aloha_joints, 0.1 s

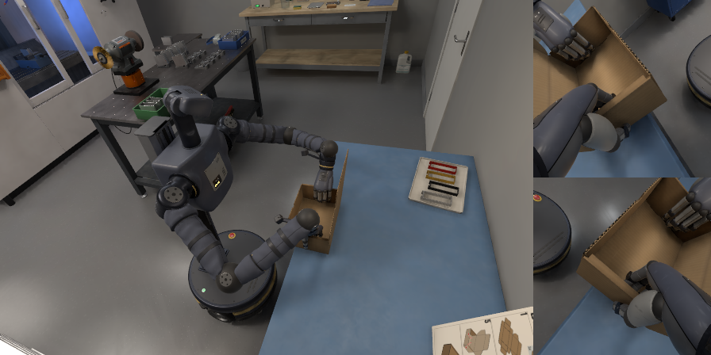R joints 60 28 -50 91 78 -99 -43, 518 -121 847, 2 -28 -96, -10 95 -29, 4, tips 17 42 123, 22 62 125, 4 61 124, -13 58 121, -28 60 110. L joints 57 38 -49 94 89 -87 -47, 513 147 843, 1 9 -100, 5 99 9, 4, tips 16 -43 121, 22 -62 124, 4 -62 123, -12 -62 120, -28 -63 109. Torso joints 590. Base. Camera 691 -714 1783, -33 66 -67, 93 34 -12
[0.996, 0.669, -0.863, 1.644, 1.545, -1.527, -0.818, 0.04, 0.016, -0.043, 0.121, 0.022, -0.062, 0.124, 0.004, -0.062, 0.123, -0.012, -0.062, 0.120, -0.028, -0.063, 0.109, 1.051, 0.496, -0.878, 1.594, 1.362, -1.720, -0.755, 0.05, 0.017, 0.042, 0.123, 0.022, 0.062, 0.125, 0.004, 0.061, 0.124, -0.013, 0.058, 0.121, -0.028, 0.060, 0.110, 0.590, 0.000, 0.000, 0.000]

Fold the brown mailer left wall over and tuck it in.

[0.986, 0.661, -0.874, 1.631, 1.533, -1.518, -0.827, 0.00, 0.020, -0.067, 0.107, 0.020, -0.046, 0.119, 0.004, -0.057, 0.121, -0.012, -0.060, 0.120, -0.028, -0.063, 0.109, 0.993, 0.532, -0.813, 1.614, 1.413, -1.653, -0.774, 0.00, 0.018, 0.075, 0.103, 0.021, 0.046, 0.120, 0.004, 0.056, 0.123, -0.012, 0.055, 0.120, -0.028, 0.060, 0.110, 0.589, 0.000, 0.000, 0.000]
